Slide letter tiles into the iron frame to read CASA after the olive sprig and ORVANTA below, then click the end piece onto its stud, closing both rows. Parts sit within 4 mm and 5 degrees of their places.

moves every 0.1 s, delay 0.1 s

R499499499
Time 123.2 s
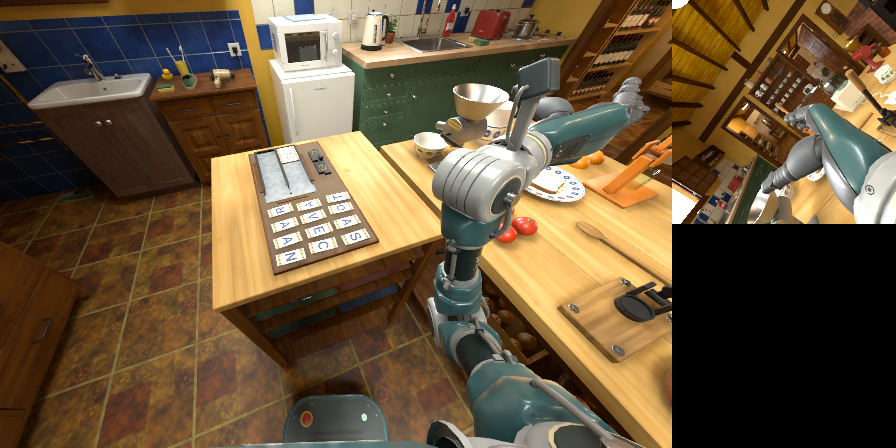C549 R580527337536488593592486463096t515488623i521606624m504606625r487607622l472604602e559616286 E499549

R499498499
R498493499e501494499
R498487499e501488498
R499481498e501483498
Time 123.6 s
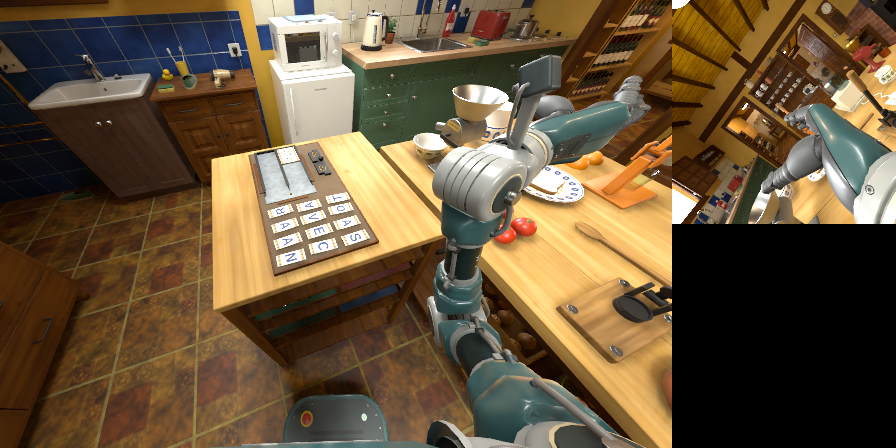C549 R580527337536488593592486463096t515488623i521606624m504606625r487607622l472604602e559616286 E499549

R499477498e500479501
R498472499e499475505
R498474499e500476504
R499478499e501480500
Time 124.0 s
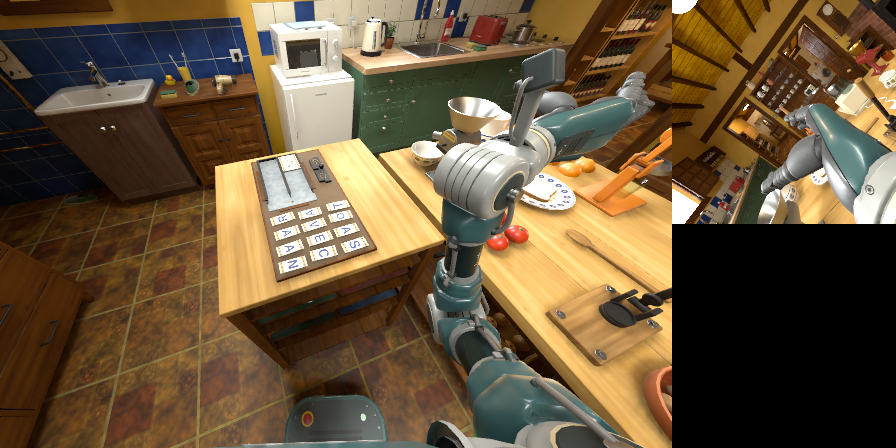C549 R580525337536488593592486463096t515488623i521606624m504606625r487607622l472604602e558616287 E499549

R499480498e501481498
R499479498e501481498
R498479498e501480499
R498479499e501480500
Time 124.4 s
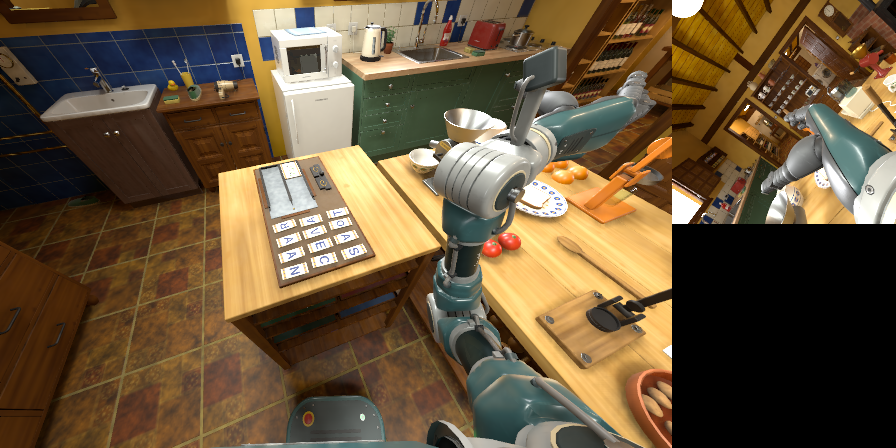C549 R580525337536488593592486463096t515488623i521606624m504606625r487607622l472604602e558615288 E499549

R499480499e501481499
R499480499e500481498
R499479498e500480498
R498477498e501479500
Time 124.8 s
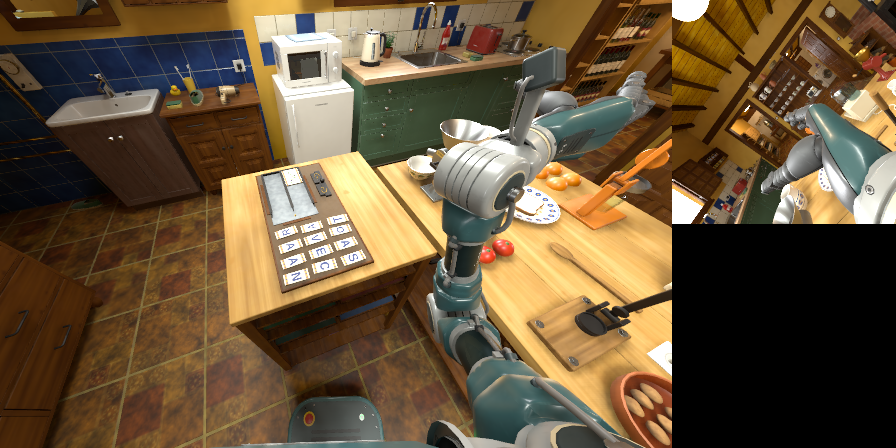C549 R580526337536488593592486463096t515488623i521606624m504606625r487607622l472604602e558616288 E499549

R498478498e501480499
R499479499e501480499
R499481499e501481498
R499484499e502484494
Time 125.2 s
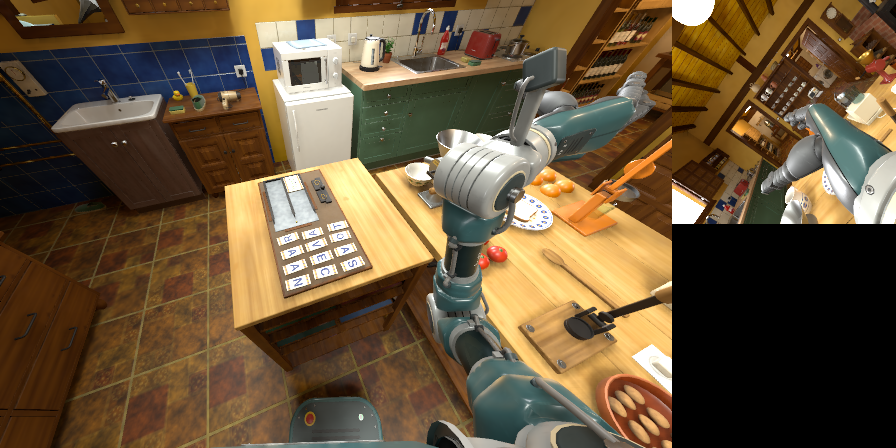C549 R580526337536488593592486463096t515488623i521606624m504606625r487607622l472604602e558615288 E499549

R498490498e502490493
Re501497496
hold
hold
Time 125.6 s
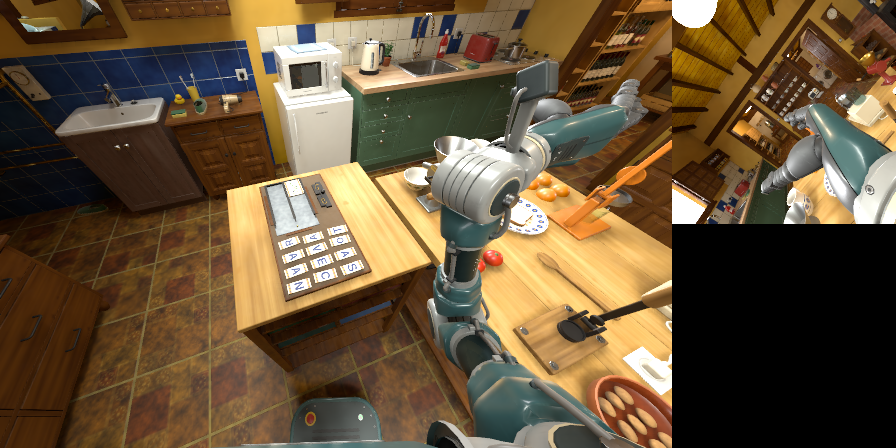C549 R580528337536488593592486463096t515488623i521606624m504606625r487607622l472604602e559616286 E499549

hold
hold
B500499502
B502497509
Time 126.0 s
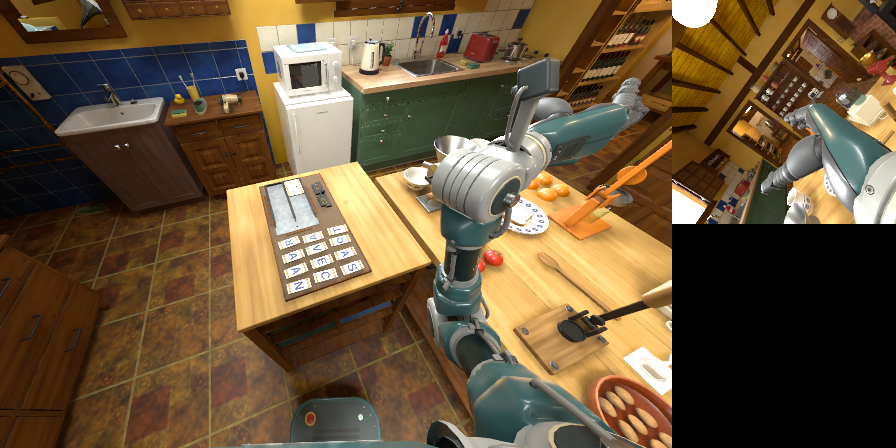C549 R580527337536488593592486463096t515488623i521606624m504606625r487607622l472604602e558616286 E499549

B504494521
B507490534
B510486546
B512483556
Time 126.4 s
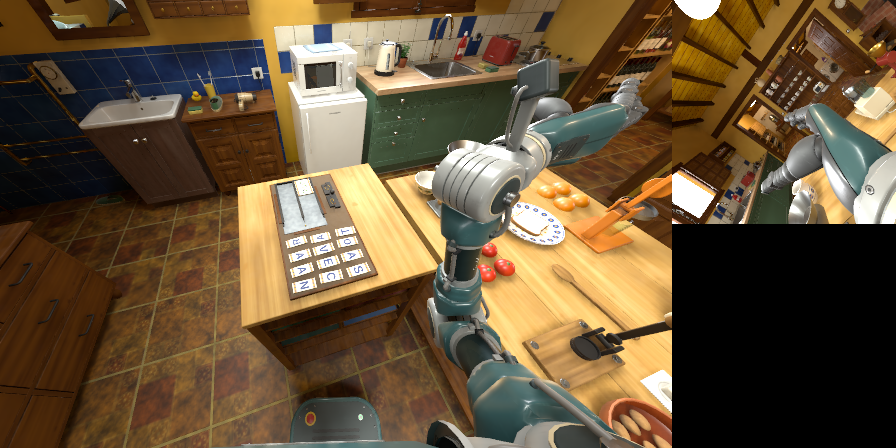C549 R580527337536488593592486463096t515488623i521606624m504606625r487607622l472604602e559616285 E499549

B514482564
B515480570
B516479575
B516478577
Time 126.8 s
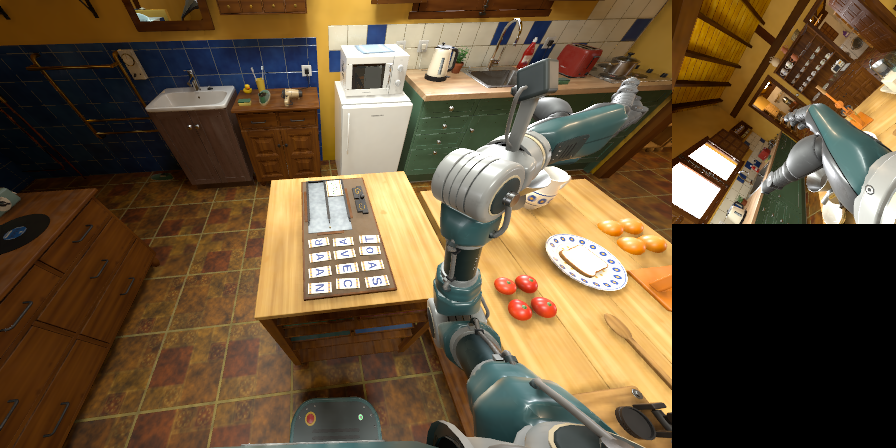C549 R580527337536488593592486463096t515488623i521606624m504606625r487607622l472604602e559616283 E499549

B516478576
B516479574
B515480569
B513482563
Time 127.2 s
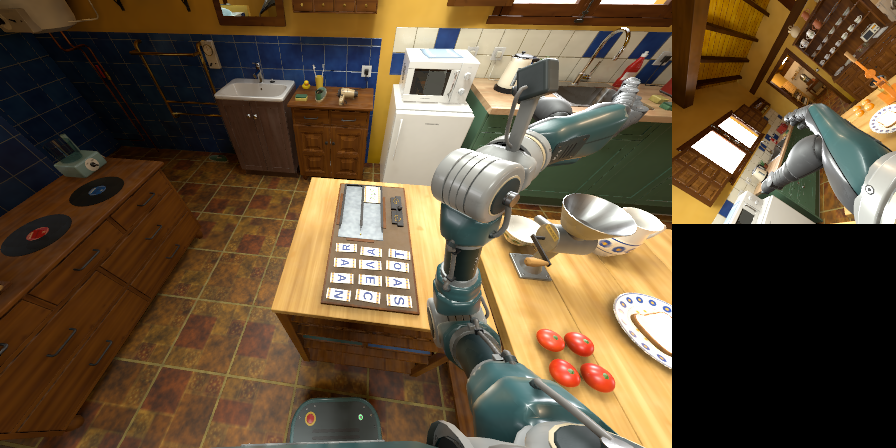C549 R580527337536488593592486463096t515488623i521606624m504606625r487607622l472604602e559616283 E499549

B511485554
B509488544
B507490533
B504494521
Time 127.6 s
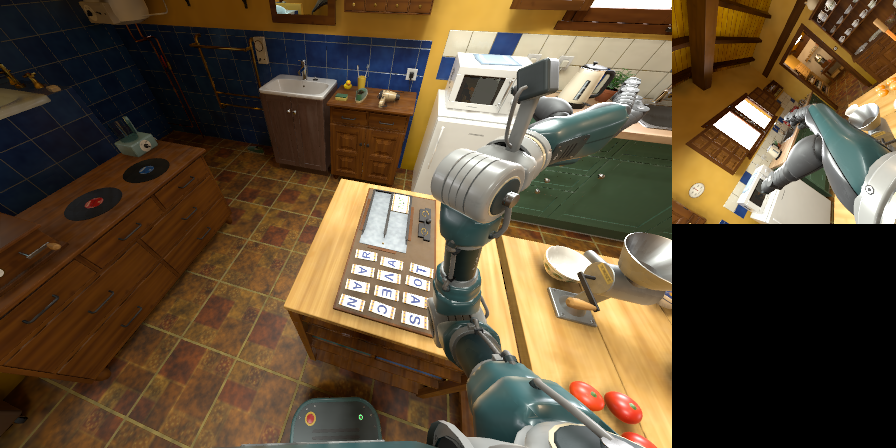C549 R580527337536488593592486463096t515488623i521606624m504606625r487607622l472604602e558616284 E499549

hold
hold
R498499498
hold
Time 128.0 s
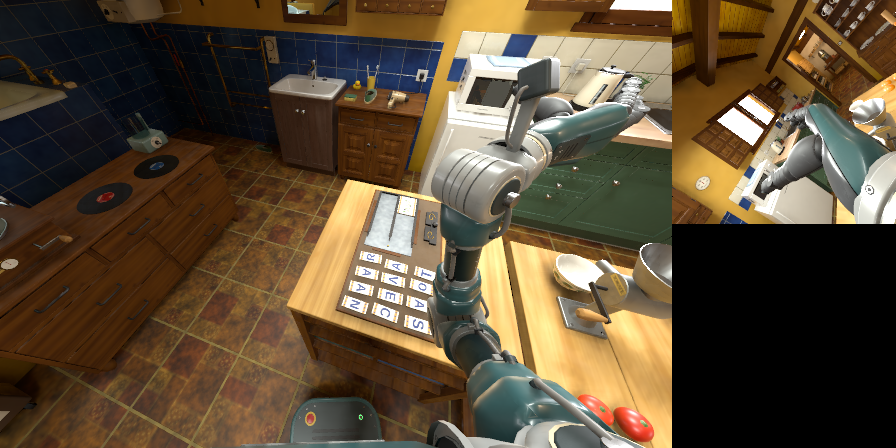C549 R580527336536488593592486463096t515488623i521606624m504606625r487607622l472604602e558616286 E499549

hold
hold
hold
hold
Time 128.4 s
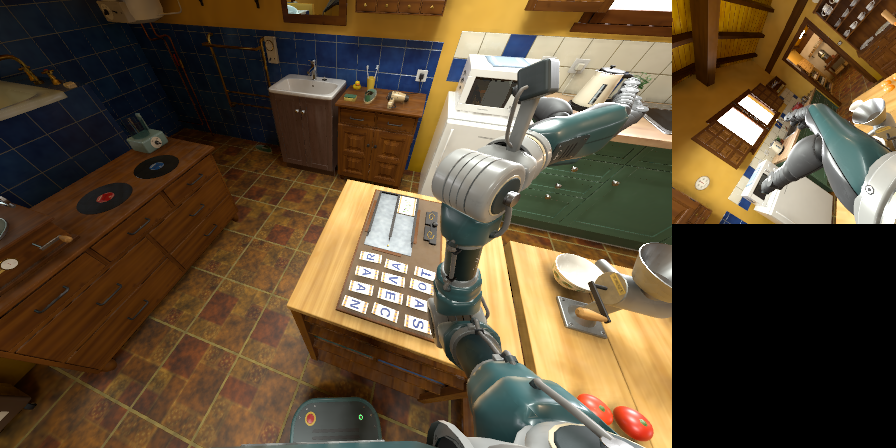C549 R580527337536488593592486463096t515488623i521606624m504606625r487607622l472604602e558616286 E499549

E498501
E481506
E455514
E430522
E423524
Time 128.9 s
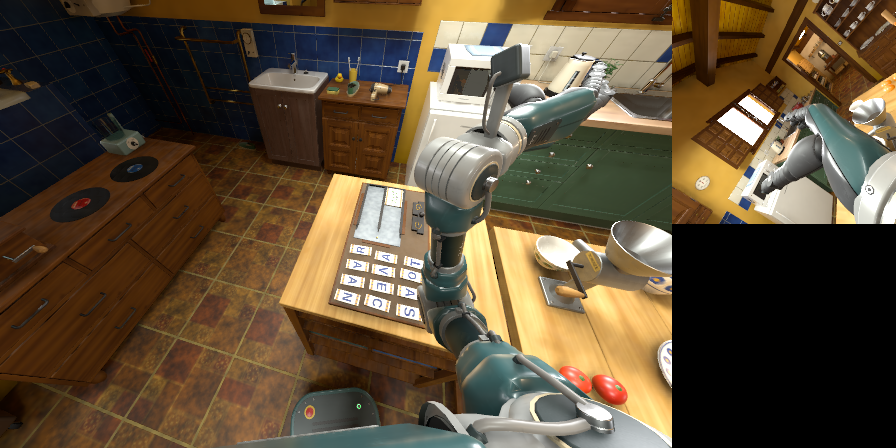C551 R573527343529488595594486469096t515488623i521606624m504606625r487607622l472604602e555615290 E495550

E439519
hold
hold
hold
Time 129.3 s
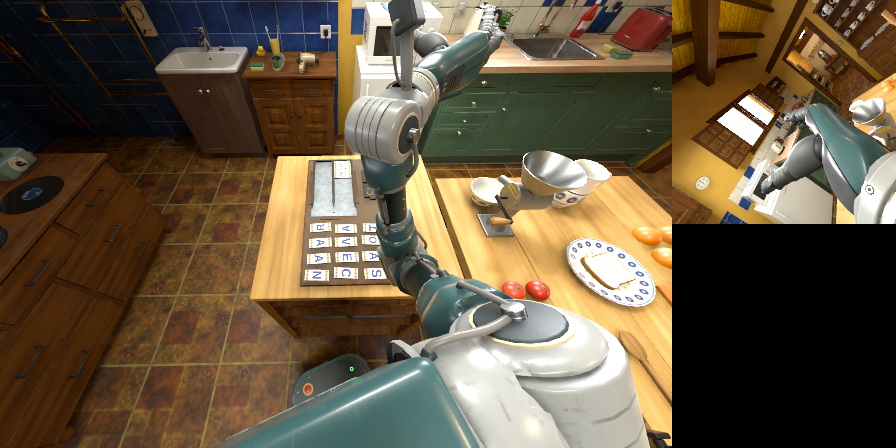C556 R538525360502488599599486497096t515488623i521606624m504606625r487607622l472604602e536614305 E478556

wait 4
Rm500498500
Ri498500500m500481499r500489501l500498501
Ri496500500m500456485r500458494l502476507
Ri495500500m502444462r502436467l506446496
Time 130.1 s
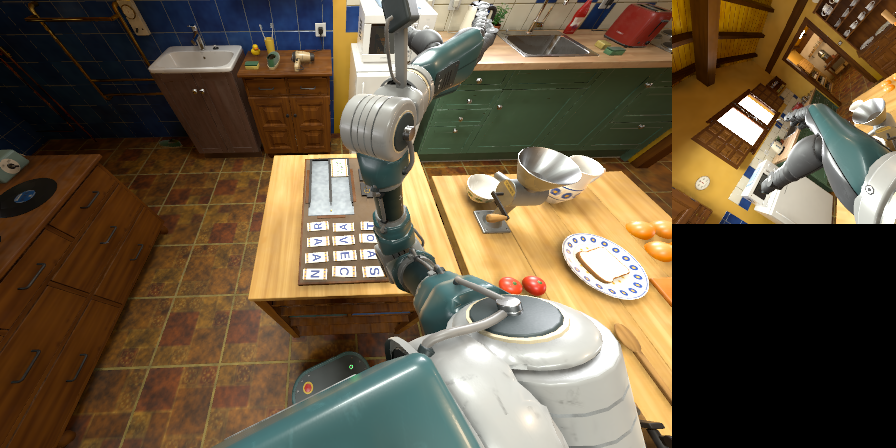C556 R537525360501488599599486498096t515488623i521606624m504601625r487605622l472604602e535614305 E478556

Rm502458456r503448447l507438468
Ri498500500m502481468r502475456l504461454
Rl502488462
Rm500499493
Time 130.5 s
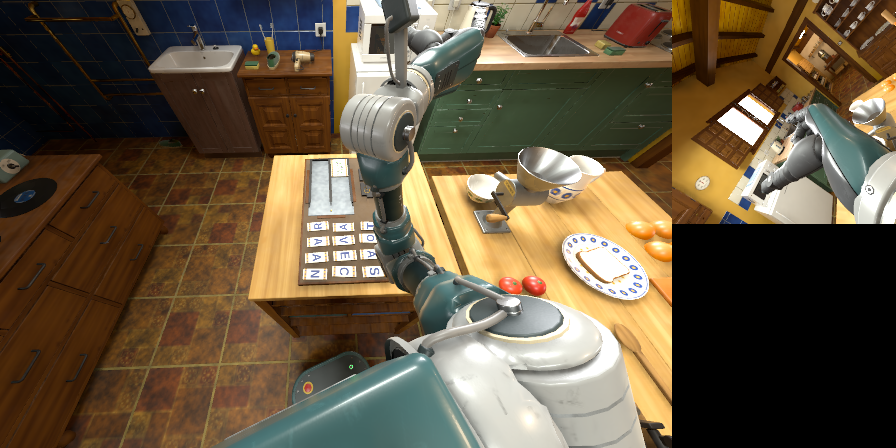C556 R537525360501488599599486498071t515488623i516604624m506544582r490539575l478538577e535614305 E478556

Rm500500495r500501495l501500494
R498499499r500500498l500500498
R495496499501498500500r500500498e504498502
R489492500503495499500r500500498e508496505
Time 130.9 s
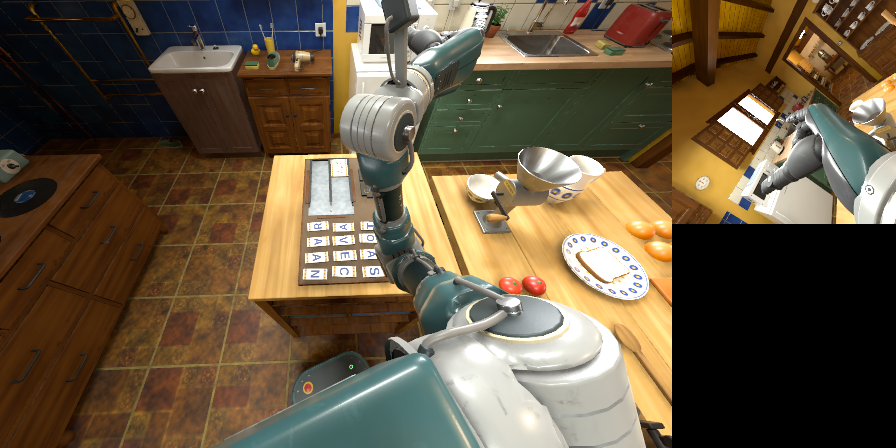C556 R537525361501488599599486498072t515488623i516605624m506544575r490540568l479539560e535613305 E478556

R483488500505492499500r500500498e512493508
R475485501507489499500r500501499e516489511
R468483501507487499500r500501499e520485514
R463483501507484498500e524481515
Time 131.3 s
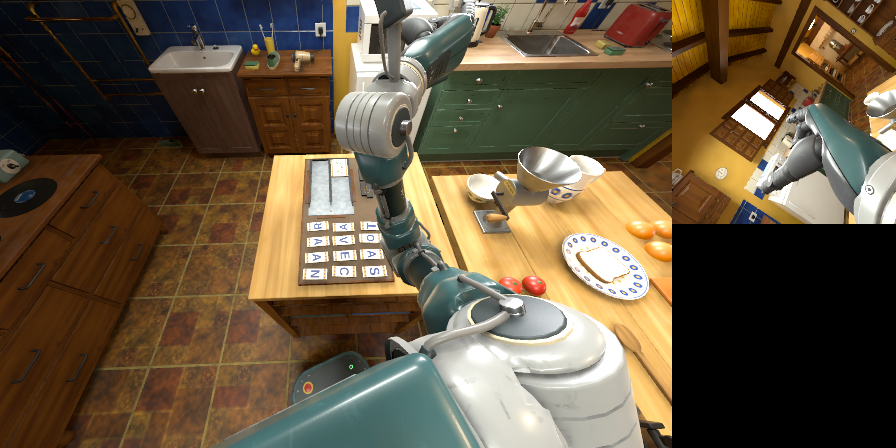C556 R529520361490481598599485508072t515488623i516605624m506544574r490540567l478539560e539610309 E478556

R459485501506482497500e529477516
R456490501504480496500e533474516
R455498502501479496500e537470514
R456507503498480495500e540465512
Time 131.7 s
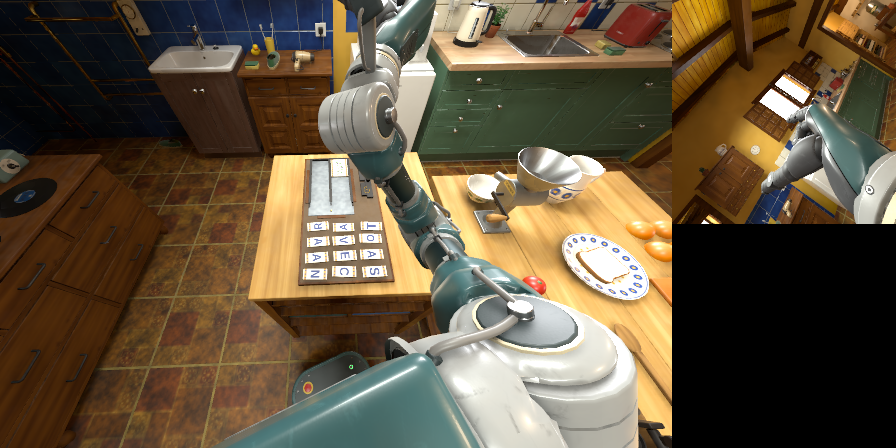C556 R514515362468475591594481527072t515488623i516606624m506544574r490540566l478539560e550600316 E478556

R459518505495482493500e543463508
R465531507491484491500e545463503
R471545508488486488500e544464498
R476556507486488484500e540471493
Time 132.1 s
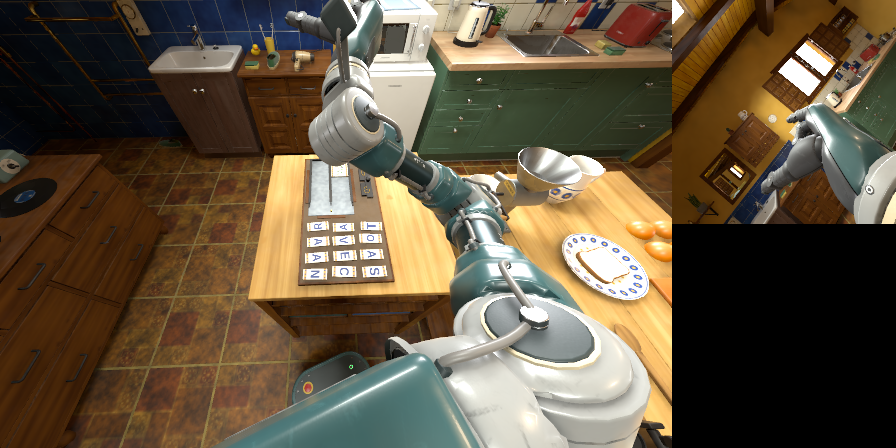C556 R493523365441485579580476555072t515488623i516606624m506544574r490540566l478539560e566585320 E478556

R480566503486489480500e535475490
R482574498486489477500e531479489
R486580492487489475500e527482489
R491583486487488474500e524486488
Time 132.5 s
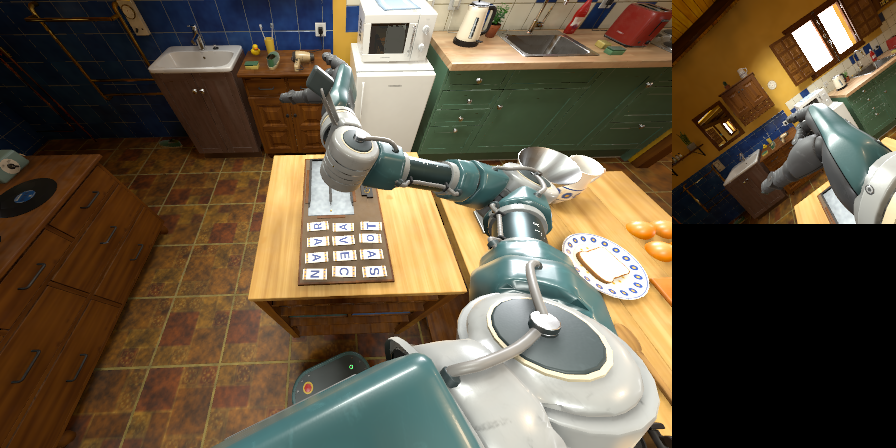C556 R484552366429517568562470572072t515488623i516606624m506544574r490540566l478539560e580575317 E478556

R498584480487487475500e523489486
R505583476486487477500e521489486
R511579472486488479500e519489487
R516573469486489481500e518490487
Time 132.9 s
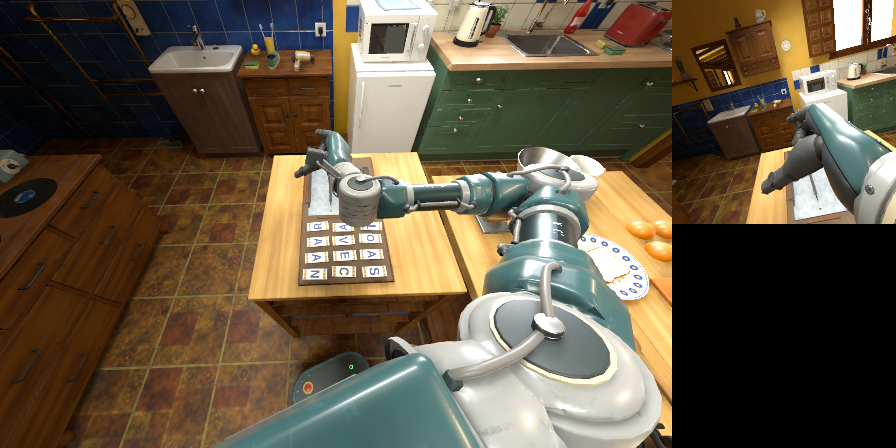C556 R483590358431554548535467588072t515488623i516606624m506544574r490540566l478539560e589570312 E478556

R520567467486490483500e516491487
R522560467486492485500e515492488
R523552467486493488500e514492488
R522544469487494490500e513494488
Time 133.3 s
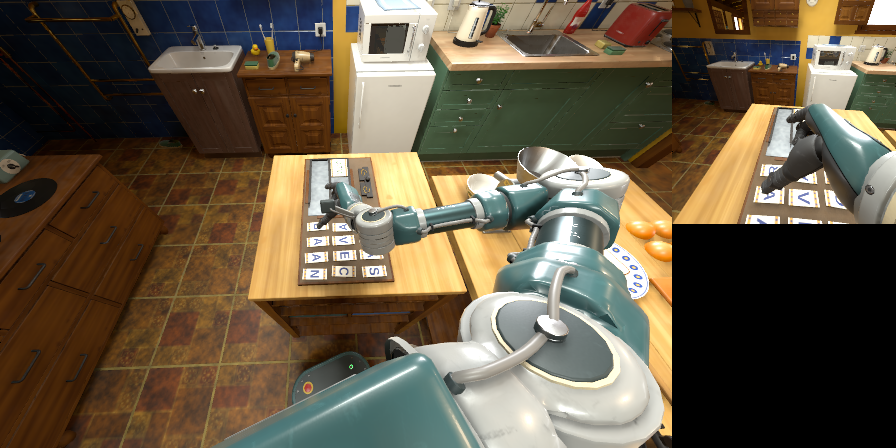C556 R490617345441576528517478596072t515488623i516606624m506544574r490540566l478539560e595567307 E478556

R520535472489495491500e511494490
R517528474491496493500e509494492
R514521479493497495500e507495493
R510514485495498497500e506496494
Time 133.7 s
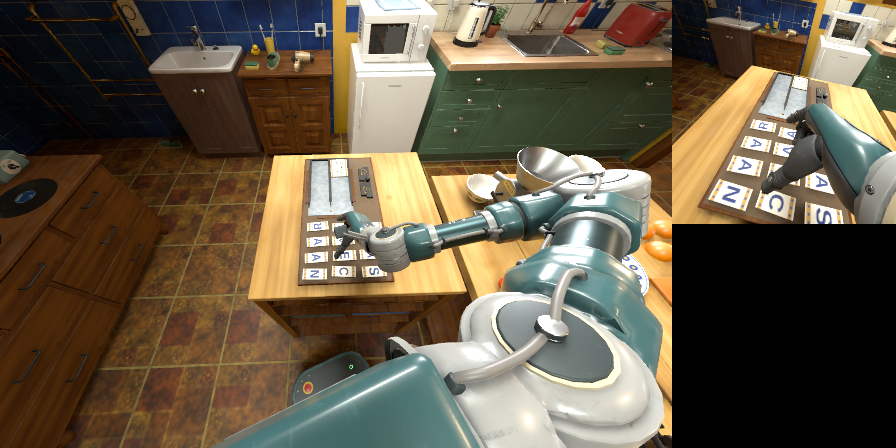C556 R501637331452587507506495600072t515488623i516606624m506544574r490540566l478539560e599565303 E478556

R505507491497499498500
R501502496499499499500
R499500498
hold
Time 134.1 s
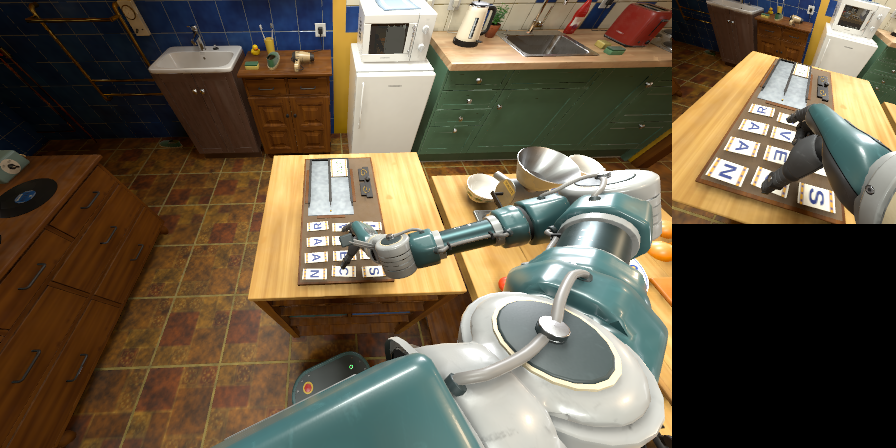C556 R504641327454589501503500600072t515488623i516606624m506544574r490540566l478539560e600564302 E478556

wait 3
R499499498
hold
hold
R499502496t500502501i500498501
R499505494t500507501i500493501
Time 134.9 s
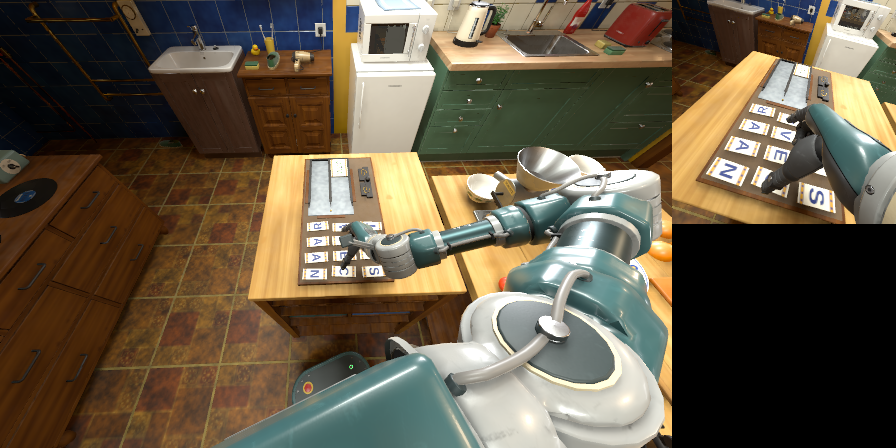C556 R504641326454589502503500600072t515488623i516605624m506544574r490540566l478539560e600564302 E478556

R499506493t500512501i500489501
R500507493t500514501i500488501
R500508493i499487492
R500507493i500487487
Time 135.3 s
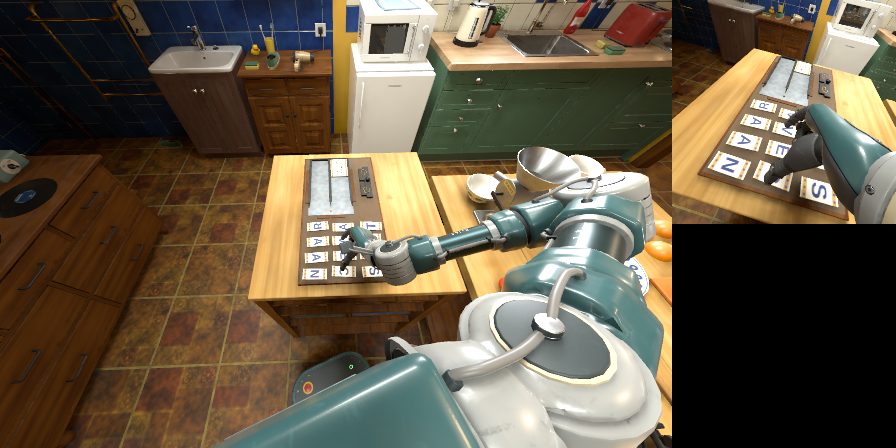C556 R504644324454589501503500600052t515501627i516593625m506544574r490540566l478539560e600566302 E478556

R500507492t500501497i501488483
R499507492t500504493i501492489
R499507493t500510486i500497495
R500508493t500511484i500498499
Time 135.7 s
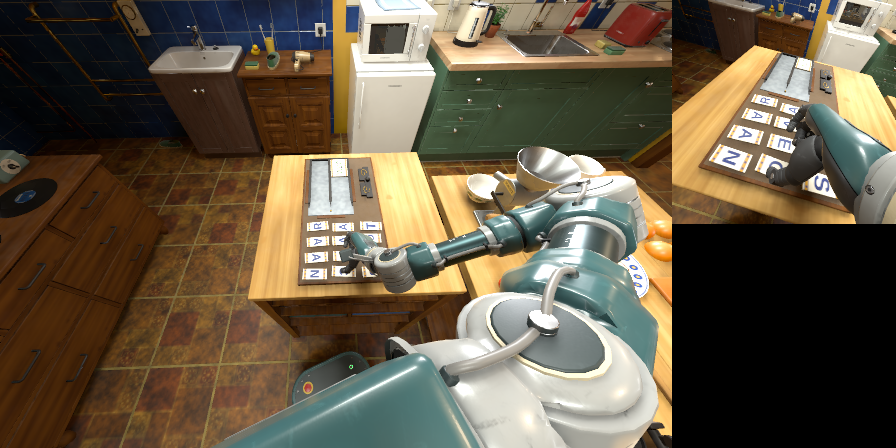C556 R504648321454589501503500600038t516507621i516577608m506544574r490540566l478539560e599568303 E478556

R500507493t500509490
R499507493t500504503i501493498m500500499r500500499l501500499
R499507493t500497503i500499500m501500500r500499500l501500500
R499507493t499498500i500499500r500500501
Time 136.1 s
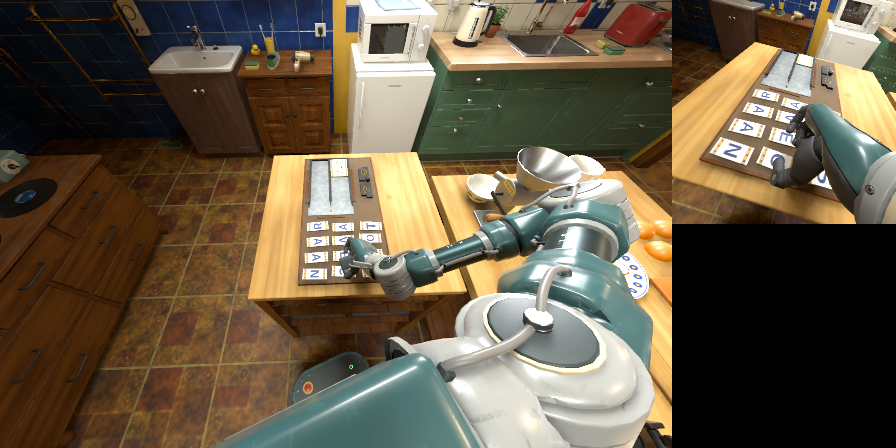C556 R505650319455589501503500600027t516517610i516575607m506544574r490540566l479539560e598570303 E478556

R500507493t500508494i501495498m500500498r500500498l500500499
R500506494t500499496i500502500m499500500r500501500l500500501
R500503496t501501496l500500501
Rr500500501l500500501
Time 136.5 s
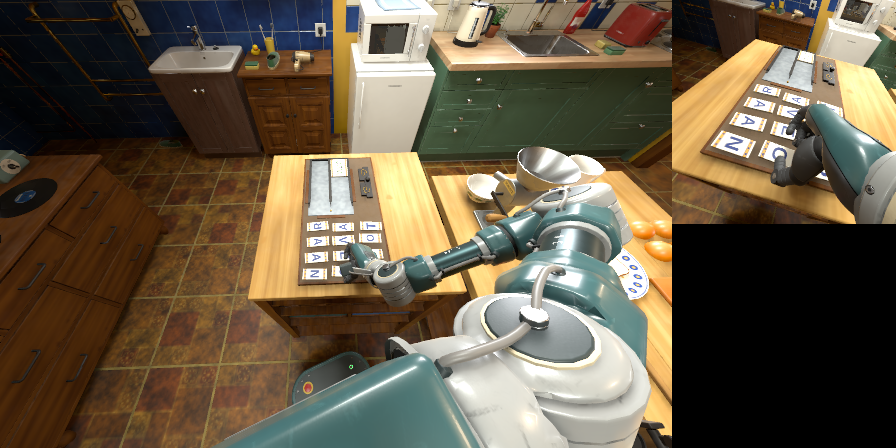C556 R505654316455589501503500600024t516518608i517572607m506544573r490540565l479539559e597572303 E478556

Rm500500501
hold
R499500499
R499503499
R499507499
R498513499e494504505
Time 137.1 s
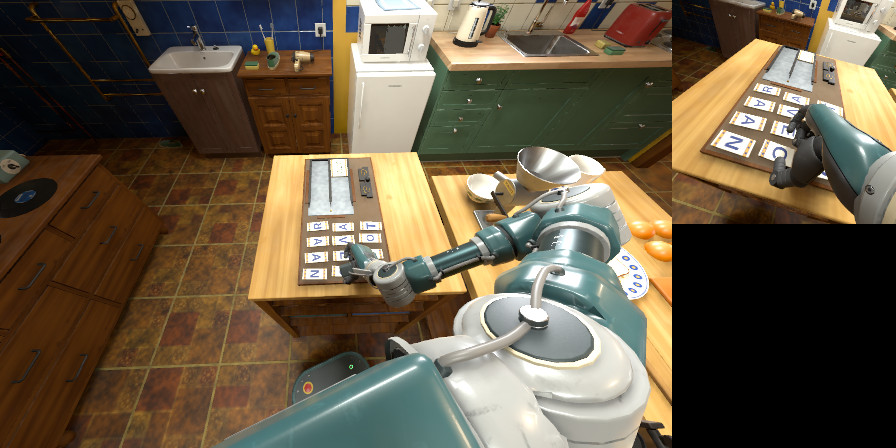C556 R505654316455589501503500600027t516518606i516576607m506544574r490540566l479539560e597573303 E478556

R497518499
R497519500
R498518499499500499500
R499513499
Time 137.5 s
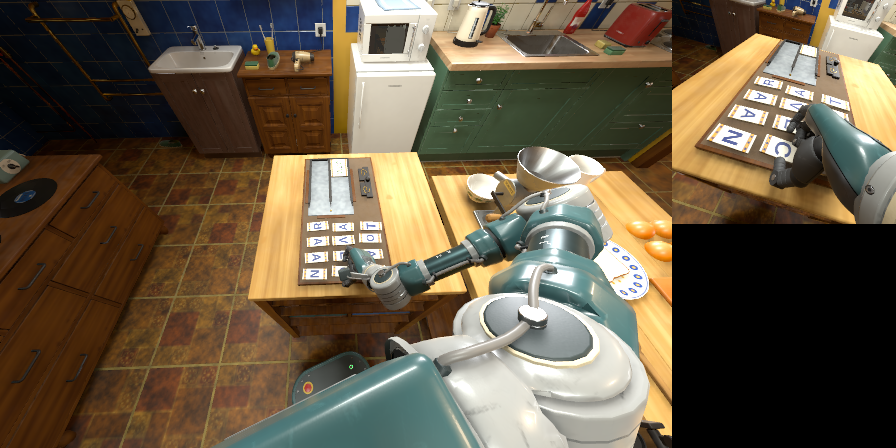C556 R504660316455589501503500600027t516518606i516576607m506544574r490540566l479539560e594576305 E478556

R500509498500500500500
R500504499
hold
hold
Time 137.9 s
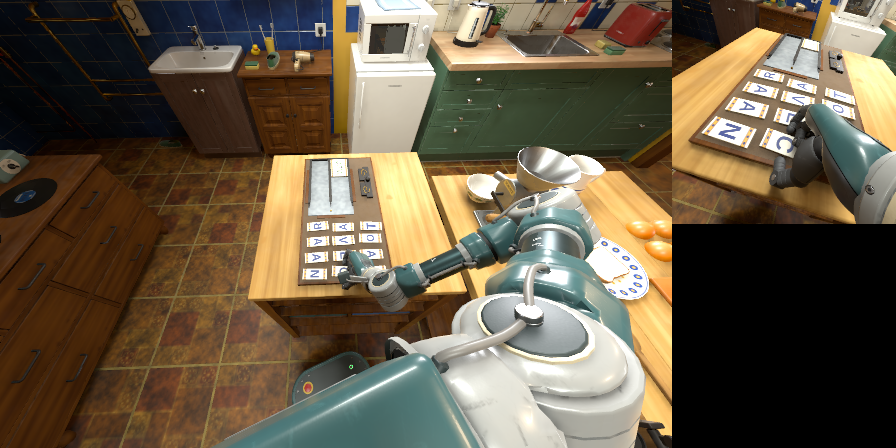C556 R504666316455589501503501600027t516518606i516576607m506544574r490540566l479539560e592579305 E478556

R500501499
R500502499
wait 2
R499502499
R499503499
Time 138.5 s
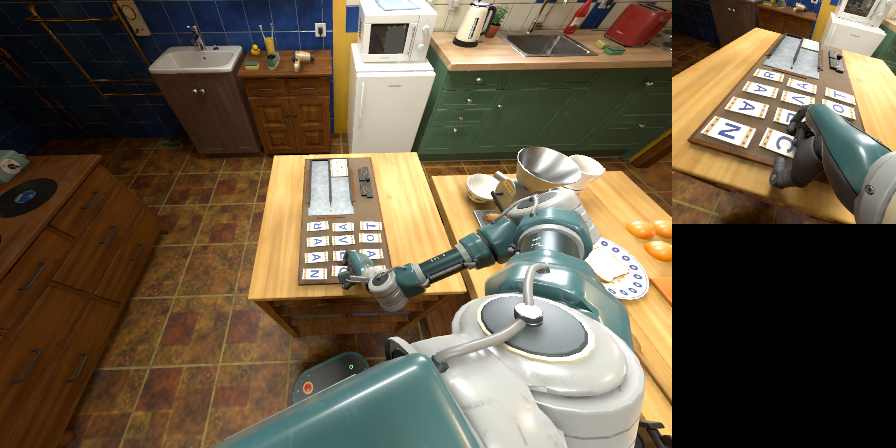C556 R504666316455589501503501600027t516518606i517575607m506544574r490540566l479539560e592579305 E478556

Ri499501501
hold
hold
Rt500505500i500496501
hold
